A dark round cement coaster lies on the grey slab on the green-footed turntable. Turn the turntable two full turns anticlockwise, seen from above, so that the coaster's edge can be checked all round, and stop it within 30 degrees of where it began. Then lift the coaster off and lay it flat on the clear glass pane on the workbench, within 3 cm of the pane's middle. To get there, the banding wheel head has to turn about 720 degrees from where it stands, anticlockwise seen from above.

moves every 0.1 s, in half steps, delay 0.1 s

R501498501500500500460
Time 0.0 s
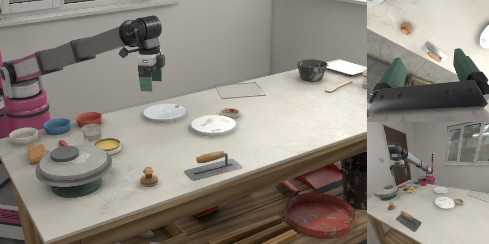C523 R468627635500600500526500597094e452585652

R496500496500500500460
R484506488499500499460
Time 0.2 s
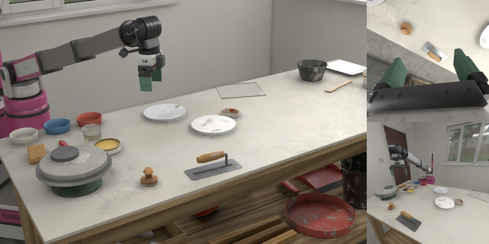C523 R468627635500600500526500597094e452585652

R466516472499500499460
R447526457496500499460
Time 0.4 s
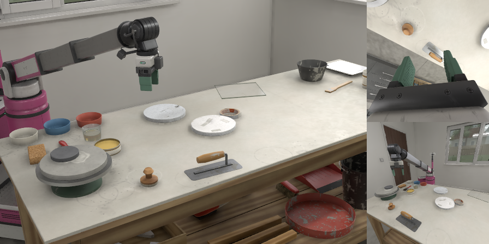C523 R466628633500600500526500597054e451586651

R431534442496500499460
R425540437494500497480
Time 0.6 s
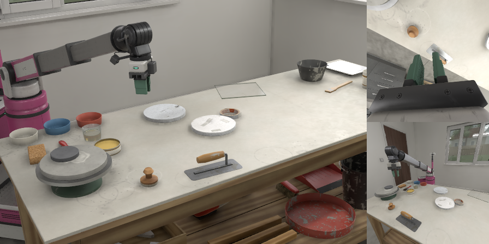C523 R460631627501600498526502597009e446589648

R423542433494502497500
R423544436493502496500
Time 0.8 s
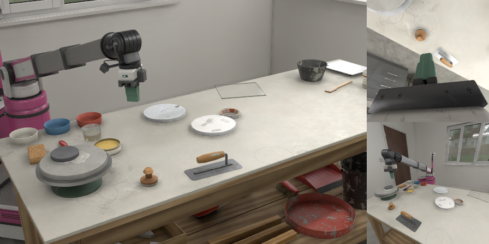C523 R452636620502600496526503597000e438593642

R423546436493500496500
R428552437493500496500
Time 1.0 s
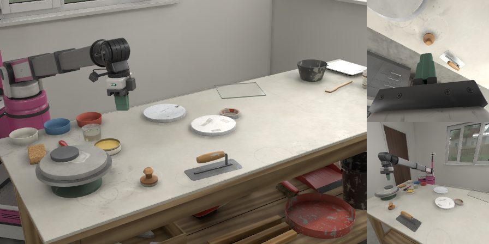C523 R444641613503600494526505596000e430597637

R429554438493500496500
R432558441493502496500
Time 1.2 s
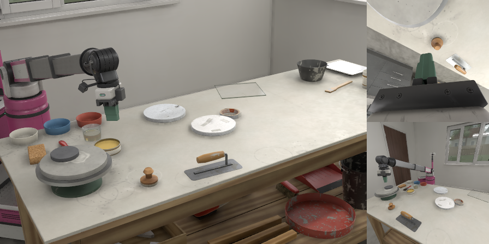C523 R436647606505600492527507596000e422603632

R435564446494502497500
R444568452494500497500
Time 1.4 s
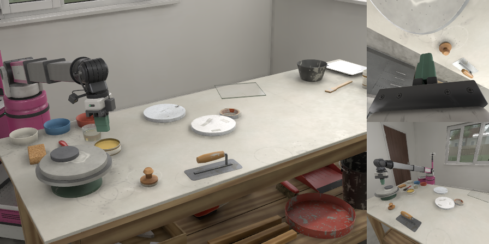C523 R429654600506599489527508596000e414609627

R457566464494500497500
R472560477494500497500
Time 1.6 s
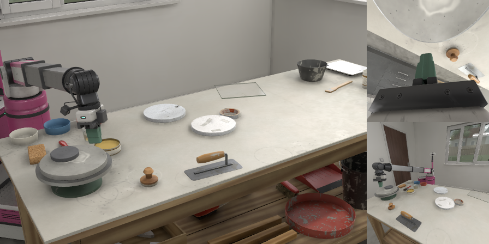C523 R423661595507599488527510596000e408616623

R484544488
R496530496497500500500
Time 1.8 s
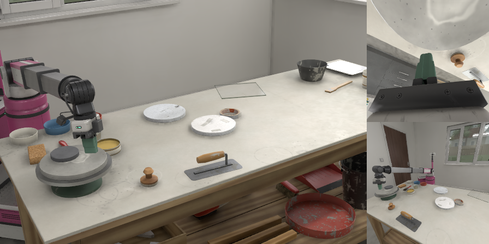C523 R420668593508599486527511596000e404622621

R500516500
R501504501
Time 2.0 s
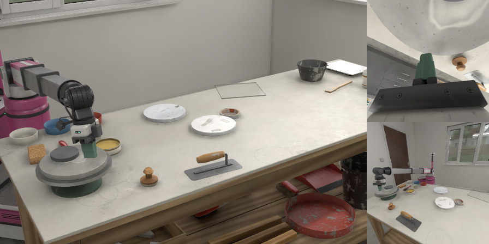C523 R420671592508599485527512595000e403626621

hold
hold
hold
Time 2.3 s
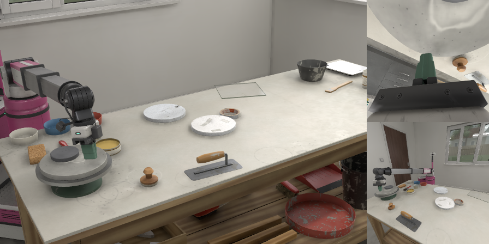C523 R420671592508599485527512595000e403627621

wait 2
R502494504
R503494506
R503494503
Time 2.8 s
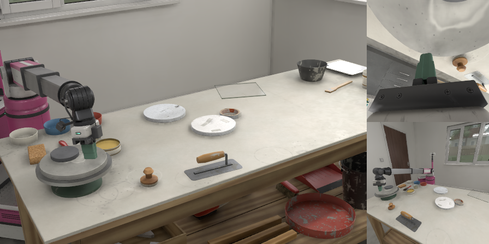C523 R420671592508599485527512595000e404627621

R501496501
hold
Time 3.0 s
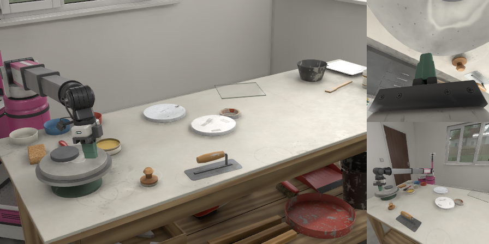C523 R420671592508599485527512595000e404626621

hold
R501500501
R501506501
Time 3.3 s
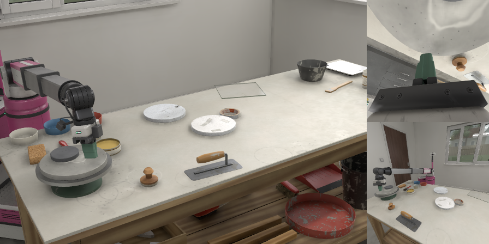C523 R420671592508599485527512595000e404626621

R501510501
R500508503
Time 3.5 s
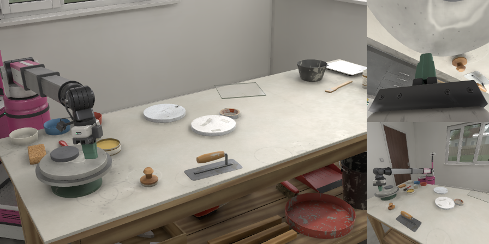C523 R420672592508599485527512595000e404627621

R500508503
R501508501
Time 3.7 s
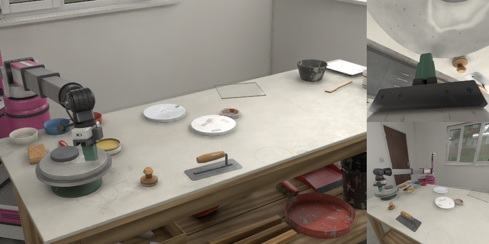C523 R420673592508599485527512595000e404628621

R501510501
R501508501
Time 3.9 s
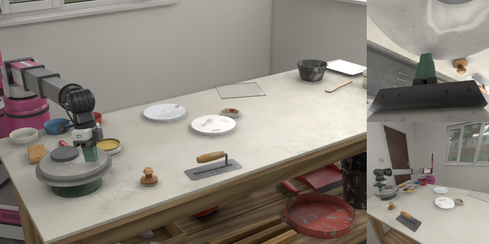C523 R420674592508599485527512595000e404629621

R500508503
R500510503
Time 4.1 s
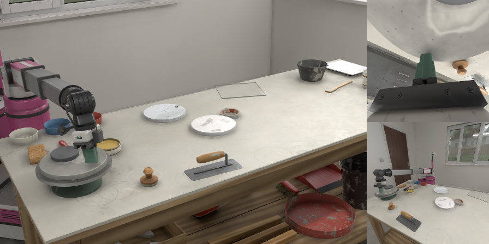C523 R420675592508599485527512595000e404631621

R501510501
R501510501
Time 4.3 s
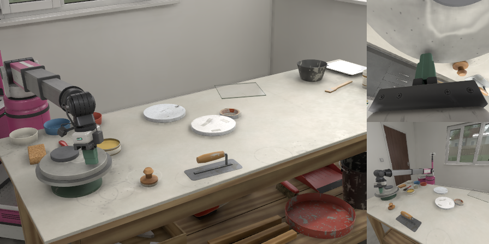C523 R420677593508599485527512595000e404632621

R501508501
R501508501
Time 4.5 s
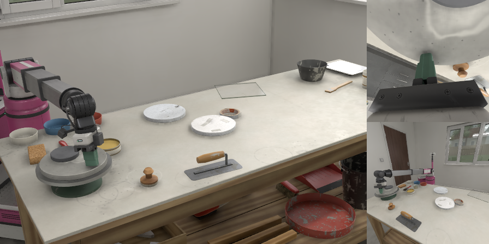C523 R420678592508599485527512595000e404633621

R501496501
hold
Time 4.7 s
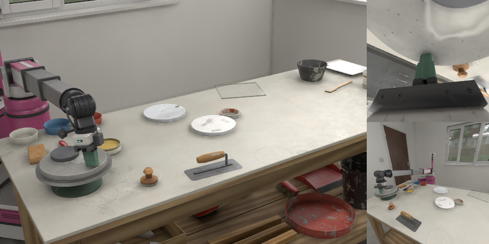C523 R420678592508599485527512595000e404633621

hold
R500498503
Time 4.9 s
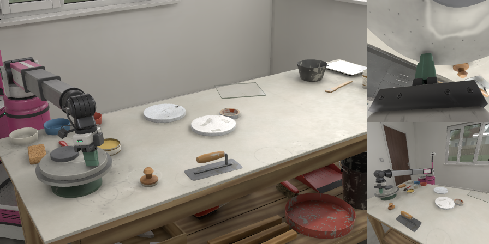C523 R420678592508599485527512595000e404633621

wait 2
R501498501
R501500501499502499500
R502502504
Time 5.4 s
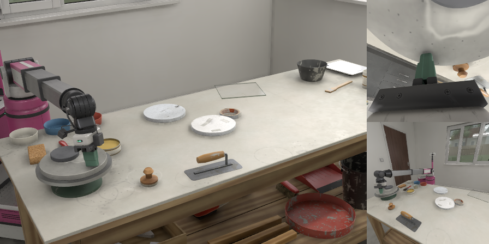C523 R420678592508599485527512595000e404633621

R506502508
R509504517
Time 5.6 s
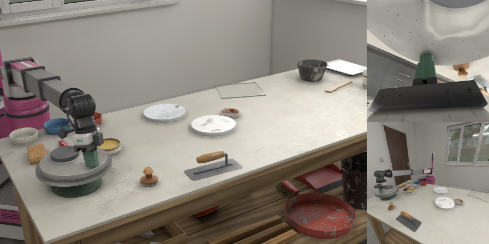C523 R420678593509598485528512595000e404633622

R513504528
R516504542
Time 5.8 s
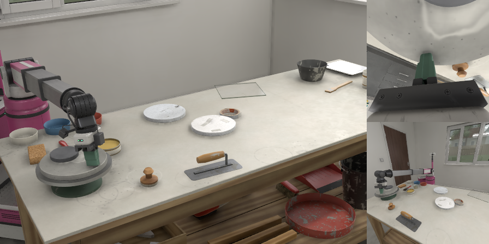C523 R421678594509598485528512595000e404633623

R514504556
R506502565
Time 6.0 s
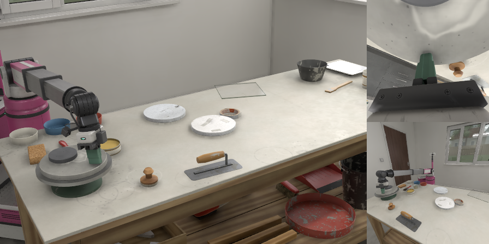C523 R423678597509598485528513595000e406633626

R493504573
R481504574
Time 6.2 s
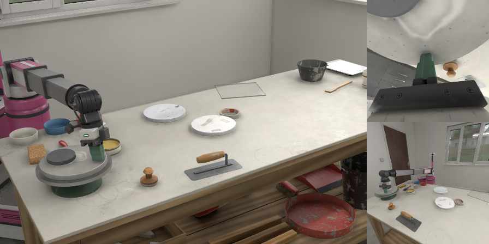C523 R423678604509598485528512595000e406633633

R469504572
R456504563
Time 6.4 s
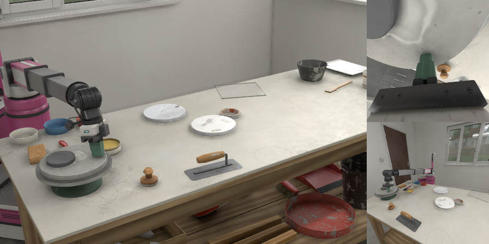C523 R422678611509598485528513595000e404633640

R446504553
R438504541
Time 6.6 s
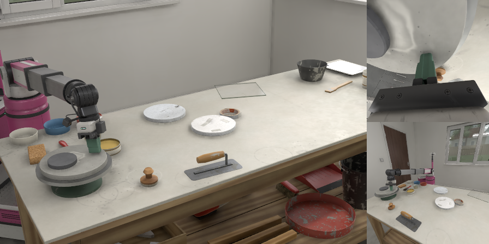C523 R417678618509598484528513595000e400633646

R432504527
R427504515
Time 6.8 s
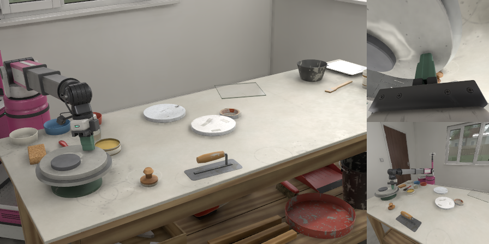C523 R411678622508598484528513595000e394634651

R425504499
R427504485
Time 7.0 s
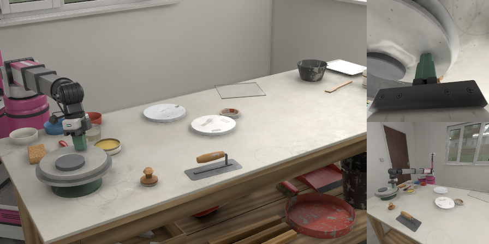C523 R403678623509598484528513595000e387634652

R432502471
R440502456
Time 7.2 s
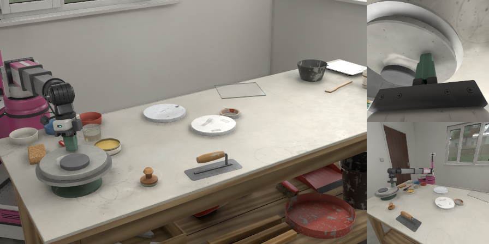C523 R396678622509598484528513595000e380634651

R449502446
R462502435
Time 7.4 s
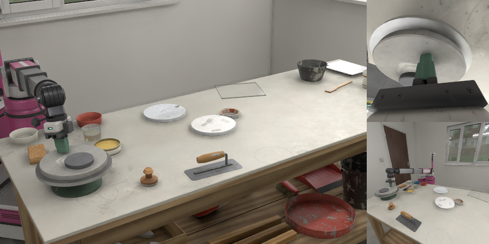C523 R390678617509598485528512595000e374634647

R476502429
R492502425500500500500
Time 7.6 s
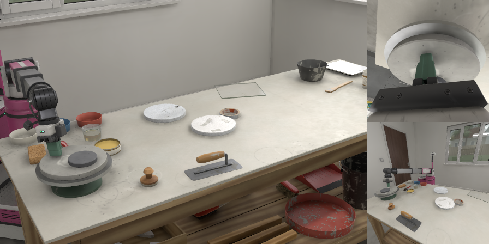C523 R385678611509598485528512595000e371634641

R508502426
R522502428
